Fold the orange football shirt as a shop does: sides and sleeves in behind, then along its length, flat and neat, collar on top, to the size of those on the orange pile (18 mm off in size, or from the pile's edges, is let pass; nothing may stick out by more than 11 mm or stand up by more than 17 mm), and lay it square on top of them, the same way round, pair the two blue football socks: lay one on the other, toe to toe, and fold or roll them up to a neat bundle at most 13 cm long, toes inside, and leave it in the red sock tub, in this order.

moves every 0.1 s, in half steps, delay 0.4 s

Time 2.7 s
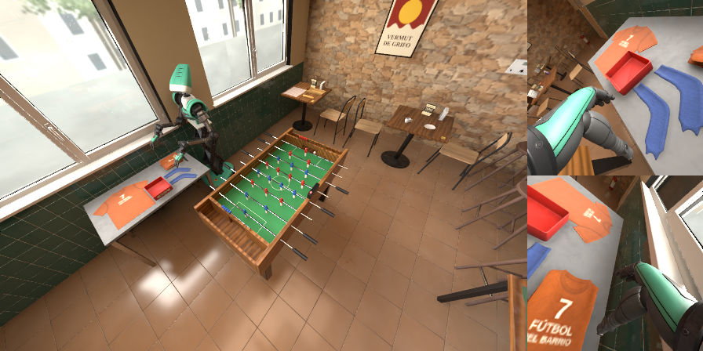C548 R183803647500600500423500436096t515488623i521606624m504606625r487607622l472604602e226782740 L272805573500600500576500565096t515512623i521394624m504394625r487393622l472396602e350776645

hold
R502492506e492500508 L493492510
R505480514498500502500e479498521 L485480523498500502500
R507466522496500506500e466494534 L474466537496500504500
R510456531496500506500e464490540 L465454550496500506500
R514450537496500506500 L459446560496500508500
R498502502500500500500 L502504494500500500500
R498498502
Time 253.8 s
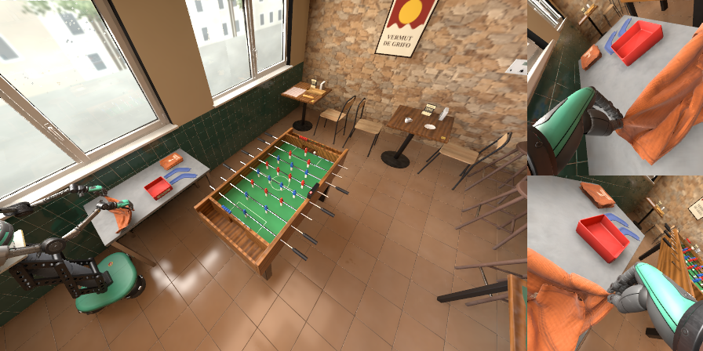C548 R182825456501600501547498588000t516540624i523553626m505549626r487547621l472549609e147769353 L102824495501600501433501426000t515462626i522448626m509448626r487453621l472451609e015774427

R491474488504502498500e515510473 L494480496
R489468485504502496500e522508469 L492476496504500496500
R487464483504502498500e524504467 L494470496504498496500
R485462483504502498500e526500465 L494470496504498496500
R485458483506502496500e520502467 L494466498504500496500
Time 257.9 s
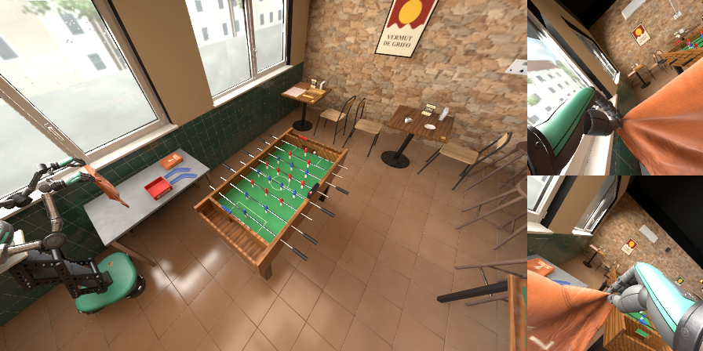C548 R175727457535582545552443564000t516541624i523553626m503548626r487547621l472549609e164754354 L104741515537582544448557437000t515462626i522448626m509447626r487453621l472451609e012761440

hold
hold
hold
hold
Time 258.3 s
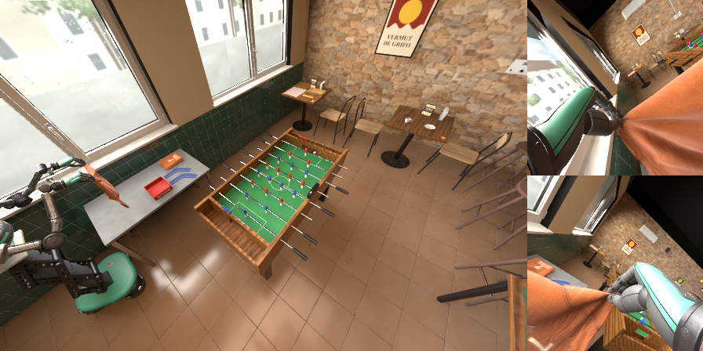C548 R175727457535582545551443564000t516541624i523553627m503548626r487547621l472549609e164754354 L104741515537582544448558437000t515462626i522448626m509447626r487453621l472451609e012761440

hold
hold
hold
hold
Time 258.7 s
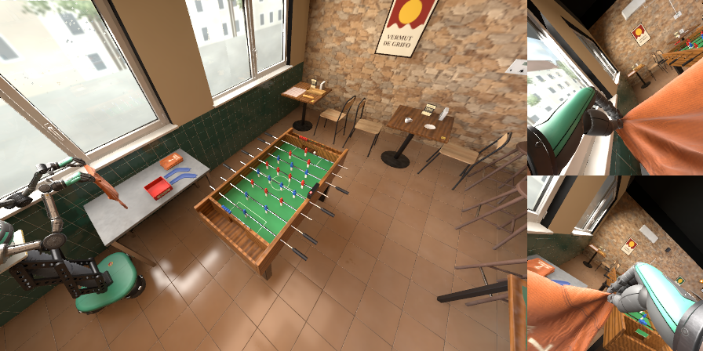C548 R175727457535582545551443564000t516541624i523553627m503548626r487547621l472549609e164754354 L104741515537582544448557437000t515462626i522448626m509447626r487453621l472451609e012761440

hold
hold
hold
hold
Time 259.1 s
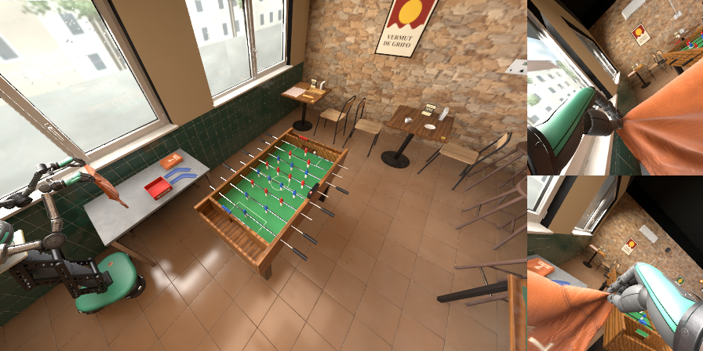C548 R175727457535582545551443564000t516541624i523553627m503548626r487547621l472549609e164754354 L104741515537582544448557437000t515462626i522448626m509447626r487453621l472451609e012761440

hold
hold
hold
hold
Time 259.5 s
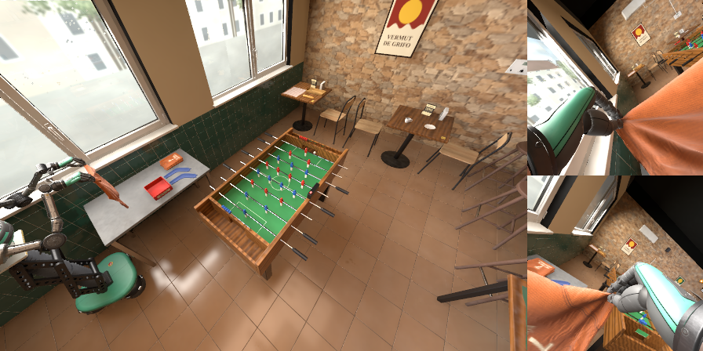C548 R175727457535582545551443564000t516541624i523553627m503548626r487547621l472549609e164754354 L104741515537582544448557437000t515462626i522448626m509447626r487453621l472451609e012761440

hold
R504498498 L508498502
R508500496502500498500 L516498507
R512500497502502498500 L521498513502502500500
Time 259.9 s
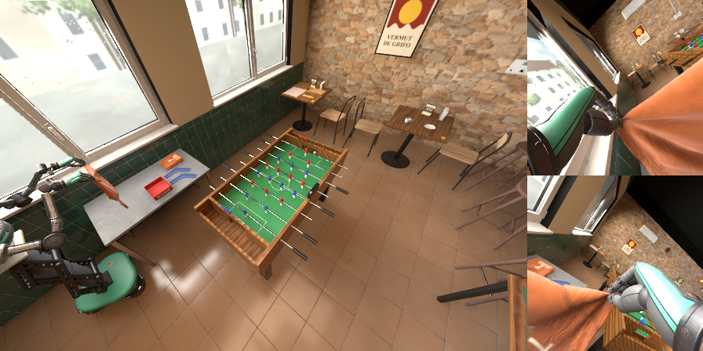C548 R175727457535582545551443564000t516541624i523553627m503548626r487547621l472549609e164754354 L104741515537582544448557437000t515462626i522448626m509447626r487453621l472451609e012761440

R514500497 L525498515502502498500
R516498499500502498500 L527498515502502498500
R518500499502502498500 L531498518502502498500
R520500499502504498500 L535498520502502498500
R522502499502504498500 L537498522502502498500
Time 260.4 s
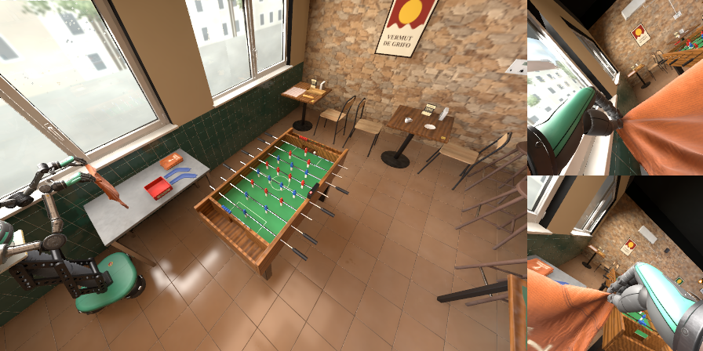C548 R177727456536581545551442563000t516541624i523553627m503548626r487547621l472549609e164754353 L108741517537582545447558438000t515462626i522448626m509447626r487453621l472451609e016760442

R524502501502502498500 L537498522502504498500
R528504503502502498500 L539498524502504498500
R528504505502504498500 L539500526502504496500
R528502507502504498500 L541500526
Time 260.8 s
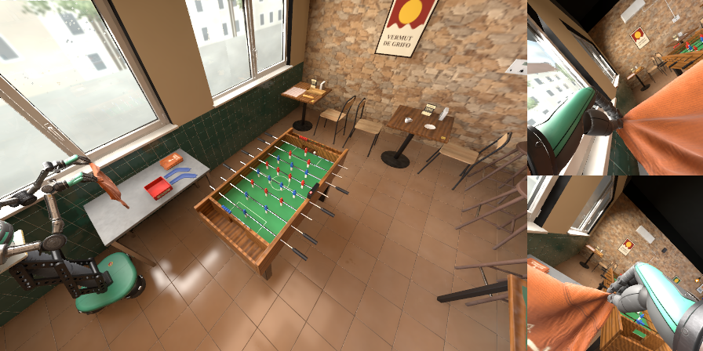C548 R181727456538581545552441562000t516541624i523553627m503548626r487547621l472549609e165754352 L115741521539581545447559439000t515462626i522448626m509447626r487453621l472451609e023759444

R529502512504504496500 L541498526502502498500
R529504512504504496500 L539498526504504498500
R529506514502504498500 L537500526504504496500
R527504515502504498500 L537502526
